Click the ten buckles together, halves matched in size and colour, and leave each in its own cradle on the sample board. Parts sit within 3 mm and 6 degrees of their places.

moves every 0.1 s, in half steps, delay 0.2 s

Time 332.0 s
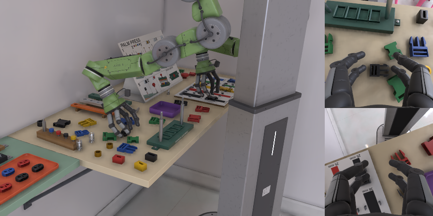C522 R558648669519596477420502441046t518469647i518531646m482531646r482469646e606582632 L472658589553582478461500408064t519540647i518460647m482460646r482540646e507579580

R459500404532570514500e580514511 L502482499
R459500406533568510500e551524544 L494468502501506502500t500495500i500504500m500504500r500496500
R461500410532566506500e507526559 L475456508501516504500i500505500m500505500r500495500e494474506
R463502422527558504500e468526549 L450456513504532507500t500495500i500505500m500505500r500495500
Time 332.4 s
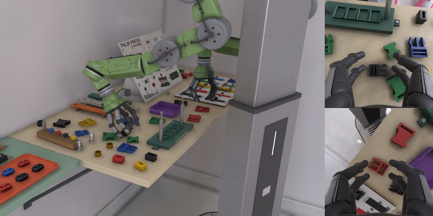C522 R548648650502600496401502486046t518469647i518531646m482531646r482469646e622583634 L472656588553582478461500408064t519540647i518460647m482460647r482541646e508578580

R468504437519544500500e453516529 L418468520508552512500t500495500i500505500m500505500r500495500
R479506457512530498500 L403484520512560515500i500504500m500505500r500495500
L419490517508550512500t500494499i500509499m500509499r500491499
R497500492501504502500 L451494511507534508500t500499500i500501500m500501500r500499500e487510511
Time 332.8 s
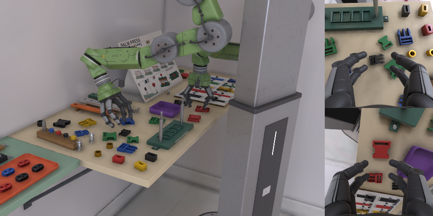C522 R541649636504599514403500523046t518469647i518531646m482531646r482469646e614587641 L459649592539586468437500422052t519534647i518466647m482465647r482535646e504579583

L480498505504516505500i500500501m500499500r500500501
R504500499500500500500 Li500498500m500498500
Li500499500
hold
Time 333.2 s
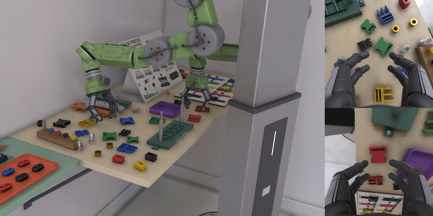C522 R540649634504599515404500527046t518469647i518531646m482531646r482469646e613587641 L449648593528589465422500437047t518531647i518469647m482468647r482532647e501580584

R500508500 L496500499501504502500
R501530502500496500500 L480500505503512503500r500500499
R501548502500494500500 L461498509508524504500
R503548501 L441498512511538507500
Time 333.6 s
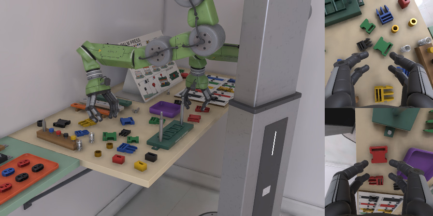C522 R540650634504599515404500527046t518469647i518531646m482531646r482469646e613588641 L449648593527590465421500439047t519532647i518469647m482468647r482532647e501581585

R503536501t500504500i500496500m500496500r500504500 L425498515513550508500
R502522499t500510500i500490500m500490500r500510500 L413498517515556507500
R502512499t500503499i500496499m500496499r500504499 L407496517517560507500
R502506499t500512496i500483495m500482495r500517495 L407496517519560506500
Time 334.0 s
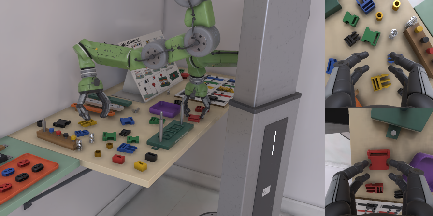C522 R540659635504599515403500525042t518471647i518529646m482530646r482470646e613590641 L435648597514593466407501464047t519532647i518468647m482468647r482532646e496585587

Rt500523491i500468486m500468486r500532486 L408498517518558504500
Rt500531486i500458478m500460478r500540478 L413498517518556504500
R502494499t500528487i500461479m500473484r500528484 L422498514518550502500
R502482499t500527488i500462481m500481490r500519490 L440502510513540502500
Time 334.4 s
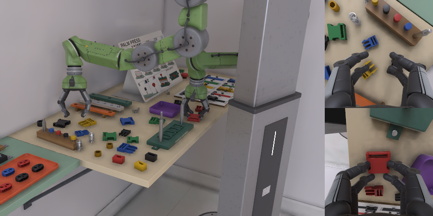C522 R540661635504599515403500525026t518479645i518521645m482506639r482494639e613590641 L415648601500597476400501505047t519532647i518468647m482468647r482532646e486586589

R502468506500504500500t500522491i500469487m500487495r500513495 L460502505509526501500
R507456525500516500500t500516495i500477492m500495499r500505499 L484502503504512501500
R508452554500532500500t500508498i500487497m500503503r500497503e508492487 L498498501503504501500
R513458587500552500500t500508498i500488497m500504502r500496502e503500478
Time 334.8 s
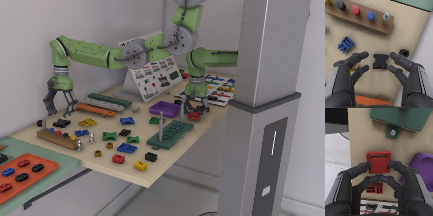C522 R540656636504599515404500527025t518480645i518521645m482505640r482495640e614588641 L403649603496599484404501529047t519532647i518468647m482468647r482532646e479584589

R514470609500566500500i500487496m500502501r500498501e490500472
R516484621502572499500t500510497e476498474
R515494624502574499500e460500482
R514498622502574499500i500485496m500499500r500501500e450504496
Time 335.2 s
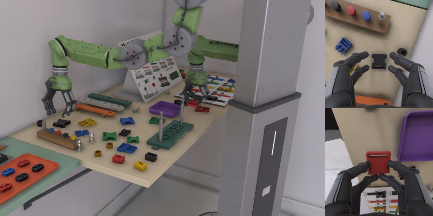C522 R543648655509599511421501561027t518478646i518521646m482509642r482491642e612588635 L403649603495599485405500530047t519532647i518468647m482468647r482532646e480585589

R517500623502574499500m500498499r500502499
R517500623504574499500i500486496m500499500r500501500
R517498623504574499500t500509497i500487496m500501500r500499500
R516498621504574499500i500488497m500503501r500497501
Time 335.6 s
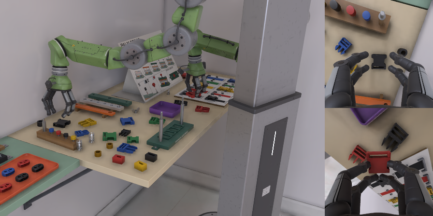C522 R546648680514599504463502593026t518479646i518521646m482508642r482492642e601588637 L403649603495599485405500530047t519532647i518468647m482468647r482532646e480585589

R517502623502574499500t500508498i500489497m500503501
R515510624503574501500r500497501
R515516613504568501500r500499500
R513520587504552499500
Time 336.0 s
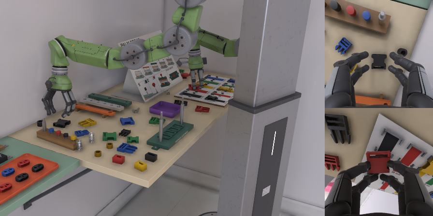C522 R549649705516599496516502599027t518478646i518521646m482510643r482490643e589586651 L403649603495599485405500530047t519532647i518468647m482468647r482532646e480585589

R508516554504532499500
R504508524503514501500
R504502505503504501500
Rt500505498i500493498m500504501r500496502
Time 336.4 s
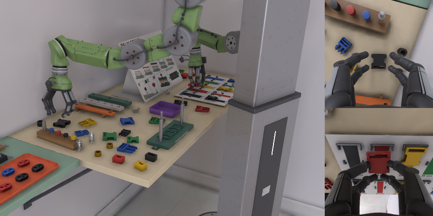C522 R551653721514599491547501588027t518478646i518521646m482511643r482490643e585585661 L403649603495599485405500530047t519532647i518468647m482468647r482532646e480585589

Rt500503499i500496499m500507502r500493503
hold
Rt500505499i500494499m500502501r500498501
R500500500t500506499i500492498m500498500r500502499
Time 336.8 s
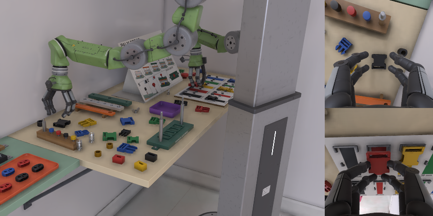C522 R551653721514599492547500588028t518478646i518522646m482515644r482485645e585585661 L403649603495599485405500530047t519532647i518468647m482468647r482532646e480585589

R499500498t500506498i500491497m500497499
hold
Ri500492498m500499500
Rm500501500
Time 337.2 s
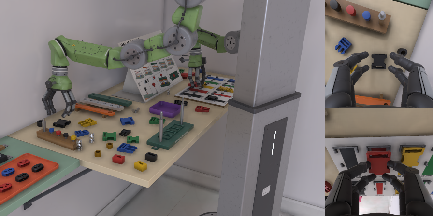C522 R551653721514599492547500588028t518478646i518522646m482514644r482485644e585586661 L403649603495599485405500530047t519532647i518468647m482468647r482532646e480585589

Ri500492498m500500501 L502500499
R503510501 L501518502
R503522501 L499542503
R501524502500502500500 L499548503500502500500
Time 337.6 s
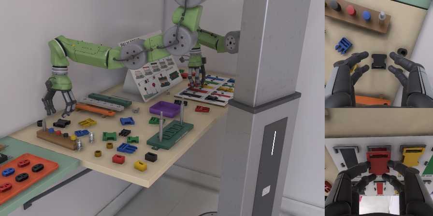C522 R551653721514599492547500588028t518478646i518522646m482514645r482486644e584586661 L403649603495599485405500530047t519532647i518468647m482468647r482532646e480585589

R497518503t500504499i500493498m500500499 L500542500t500498500i500502500m500502500r500499500
R498512501t500502500i500497499 L502528499t500492499i500507500m500507500r500493500
R498504501t500499500i500501500m500501500 L504516499t500489499i500511500m500511500r500488500
R500500500m500502501r500499500 L502504499t500494499i500508499m500508499r500492499
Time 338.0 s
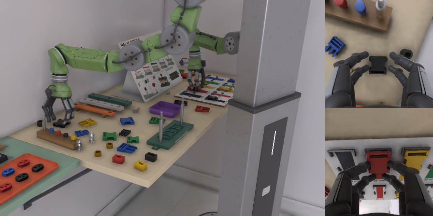C522 R551658721514599492548500588028t518478646i518522646m482514644r482486644e584587662 L403659604496599485405501531045t519531647i518469647m482469647r482531646e478586589

Rt500498500i500502500m500503501r500497500 Lt500500501i500501500m500501500r500500501
Rt500498500i500502500m500503501r500496500 Lt500498500i500503500r500501500
Rt500496500i500505500m500506500r500494500 Lt500489497i500516495m500517495r500483495
Rt500490500i500512500m500515501r500486502 L502490499t500478491i500532486m500533486r500467486
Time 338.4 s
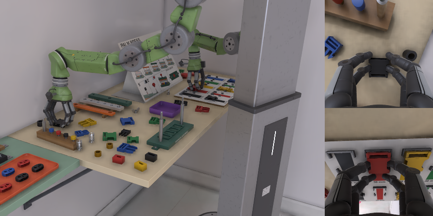C522 R550658722514599492548500588032t518476646i518524646m482516645r482484644e584587662 L403660604495599485405500531030t518524647i518477646m482475646r482525647e478587589

Rt500486500i500519500m500519501r500481502 L503476501t500476488i500535481m500538480r500462480
R502490499i500518500m500516501r500484502 L514460510500492500500t500508504i500488505m500501501r500499501
R501476497t500501500i500509500m500504501r500496501 L533452523500482500500
R495462487501496504500t500502500i500499500m500502500r500498500 L560436545500468500500t500511504i500482507
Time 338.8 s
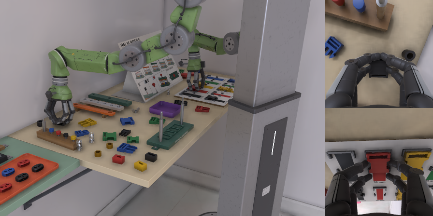C522 R550658721514599492548500588057t518464647i518537646m482531646r482469646e584587662 L403657604495599485405500530000t518508641i518498639m482480645r482521645e479586589

R486454471505492509500i500493500 L585424564500454500500i500492502r500497500
R470462445508488516500 L599436572499444498500t500501500i500497501m500503500
R454476421510482524500 L601460573499442498500m500504500r500496500
R446490409510478528500i500498500 L599484574499442498500
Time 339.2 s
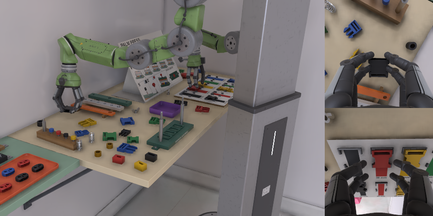C522 R548650718510599496545500589058t518465647i518539646m482535646r482465646e587585655 L416644614498599485400498505023t518520646i518481646m482478647r482522647e489583591

R442498406510478528500 L600496576501444497500m500505499r500495499
R443502407508478529500e549520441 L600500576501444496500
R443502407507478532500 L600500576501442496500m500506498r500494498
R444502409505478532500 L600500576501442497500
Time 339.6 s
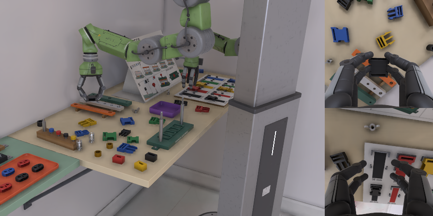C522 R535648699491600504531499595056t518464647i518536646m482535646r482465646e597588641 L437641629504599485406498465024t519520646i518480647m482478648r482522648e498580594

R446502409505478532500 L600502576501444497500r500494498
R455502424503480527500 L602516575501442497500m500507498r500493498
R469502447502486518500 L599532572501444497500
R481500470500492513500 L581536559501454497500m500507497r500493497
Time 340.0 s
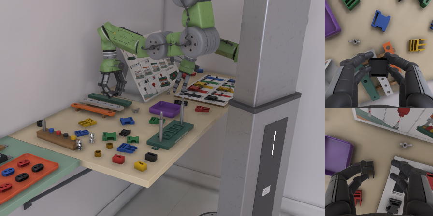C522 R523648681469595505515499599056t518464647i518536646m482535646r482465646e607590633 L457641645510599488428499431024t519520646i518480647m482478647r482522647e504577596

L557530542501466497500m500508497
L533518523502480499500r500492497
hold
Lm500508498
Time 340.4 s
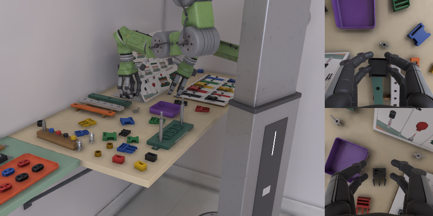C522 R520648676463593504510500599056t518464647i518536646m482535646r482465646e608591632 L472648656513599491452499413024t519520646i518480647m482478647r482522647e507577598

Lm500509498r500491498
Lm500509497
hold
R500508500t500501500i500498500m500499500r500501500 Lm500510497r500490497
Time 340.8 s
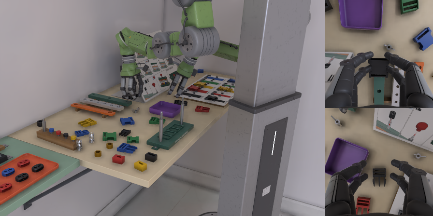C522 R520648676463593504511500599056t518464647i518536646m482535646r482465646e609591632 L473648657513599492453500412024t519520646i518480647m482478647r482522647e508577598

R501530502500502500500t500505499i500492499m500492499r500508499
R501548502t500501500i500499500m500499500r500501500 L502498499r500489497
R502548499500502500500i500500501 Lm500510497
R502534499t500503501i500497501m500497501r500503501
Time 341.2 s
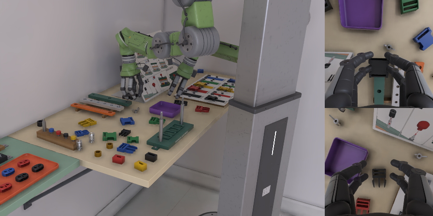C522 R519652676463593504511500599049t518467646i518532646m482532646r482468646e608592633 L473648657513599492453500412024t519520646i518480647m482479647r482522647e508577598

R504522499t500505500i500495500 Lm500511497r500488497
R502512499t500505500i500494500m500495500r500505500
Rt500505500i500494500m500495500r500505500
Rt500502500i500498500m500498500r500502500 Lr500488496
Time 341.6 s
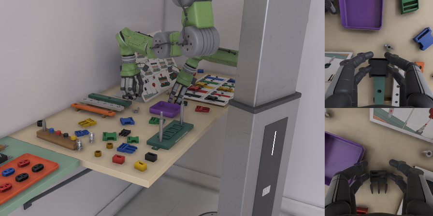C522 R519659676463593504512500599043t518470647i518530647m482530647r482470647e608593633 L473648657513599492453500412024t519520646i518480647m482479647r482522647e508577598

Rt500506499i500491498m500490498r500510498 Lm500512497r500487496
R501498497t500514496i500480493m500477493r500523493 L506500504t500502500i500498500m500510497r500489496
R501486497t500521492i500470487m500467487r500533487 L522498514r500490496
R504468505499496498500t500513494i500481491m500471489r500529489 L543498527
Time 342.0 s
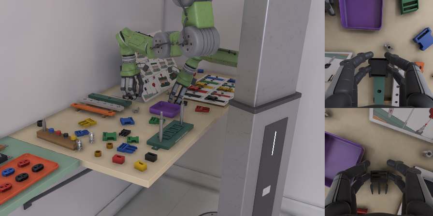C522 R519659676463593504512500599031t518476646i518522646m482528647r482472647e608593633 L473648657513599492453500412024t519520646i518480647m482478647r482521647e508577598

R511454526501486496500t500489504i500516506m500497500r500503500 L571496546
R523454554501472491500m500496500r500504500 L590498558
R532462588502454487500 L599498566m500510496
R539474614500440483500m500494500r500506500 L599500566
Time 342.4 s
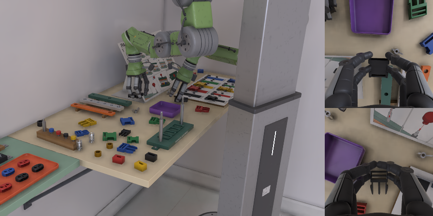C522 R521653680465593502505500600012t518483644i518511642m482528647r482472647e605592634 L484648664513599492453499412028t518522646i518478647m482478647r482521646e511576602

R545486624502434482500m500493499r500507499 L597500566501500497500r500490497
R547494625506434481500m500492499r500508499 L596500564e522500541
R547498624511434482500r500509498 L598498564r500491497
R546496622511434483500m500491498 L599496561
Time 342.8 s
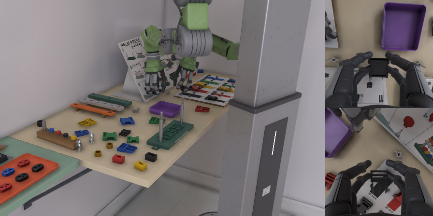C522 R530648702476597491464500593032t518476647i518524647m482528648r482472648e590590650 L504648678513599492453499412028t519522646i518478647m482478646r482521646e516575610

R545494620514434485500m500490498r500510498 L598494564
R546496617514434487500r500511498 L595502562m500509497
R547498619517434488500m500489497 L595510562e535496564
R542498610518440490500m500488497r500512497e483488567 L587516557e533500560
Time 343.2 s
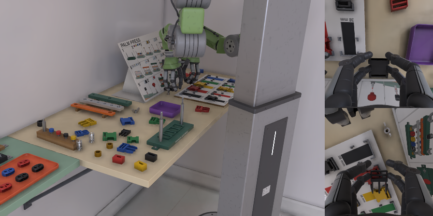C522 R539648728492599491425500567032t518476647i518524647m482528648r482472648e582588669 L524648691513599492453499412028t519522646i518478647m482479646r482522646e522573622

R532498582514454493500 L567520541
R520492552511470496500m500487497r500513497 L541512526m500509498
R511496520m500487496r500513496 L517510507
R503496503504496499500m500486496r500514496 Lr500491498
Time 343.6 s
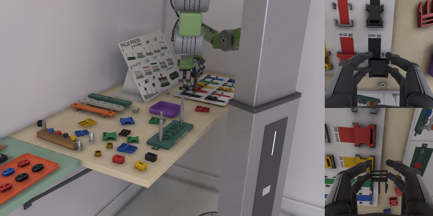C522 R548649748499600498406500534032t518476647i518524647m482528648r482472648e580586679 L541652702513599491453499412028t518522646i518478647m482478646r482521646e528572632

Rm500485496r500515496
R499498496m500485496r500515496 Lr500492498
Rm500484495r500516495
hold
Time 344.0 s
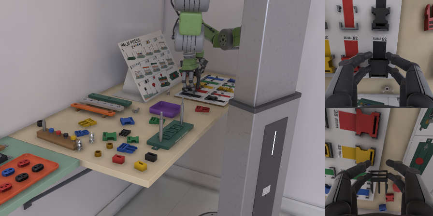C522 R548648750500600500405500530032t518476647i518524647m482528647r482473647e580587680 L542653703514599492453500412028t518522646i518478647m482478647r482522647e528572632

Rm500483495r500517495
L497498497
Rm500482495r500518495
Rr500518494
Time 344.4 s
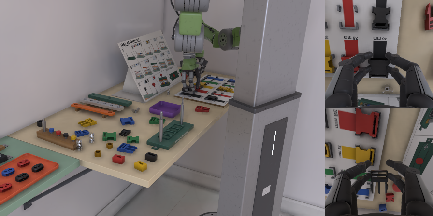C522 R548648750500600500405500530032t518476647i518524647m482527647r482473647e580587679 L542653703514599492453500412028t519522646i518478647m482478647r482522647e528572633

Rm500481494r500519494 Lm500508498
L501500497
Rm500480494r500520494 L499510498
Rm500479494 L497522497e499524503
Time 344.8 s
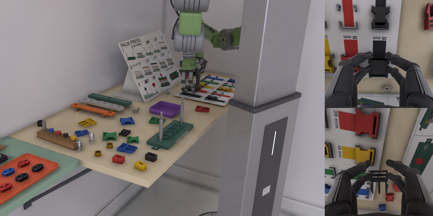C522 R548648750500600500405500530032t518476647i518524647m482527647r482473647e580587679 L542653703514599492453500412028t519522646i518478647m482478647r482522647e528573633

Rm500479493r500521493e499498503 L495524498e498526501
Rm500478493 L495518498t500502500i500499500m500507498r500494498
L496506499502502499500t500507500i500493500m500500498r500501498
Rm500477493r500522493 L497506497t500513501i500488500m500493499r500508499
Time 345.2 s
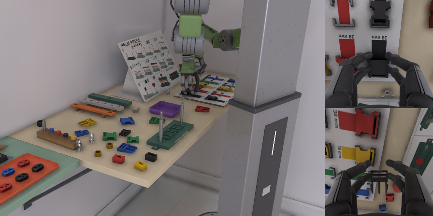C522 R548648750500600500405500530032t518476647i518524647m482527647r482473647e580586679 L541657703514599492453500412028t518522646i518478647m482478647r482522647e528576633

R499498498 Lt500514500i500486500m500486499r500514499
Rm500476492r500523492 Lm500485500r500515500
L499498498m500489501r500510501
Rt500498500i500502500m500477492r500522492 Lm500495501
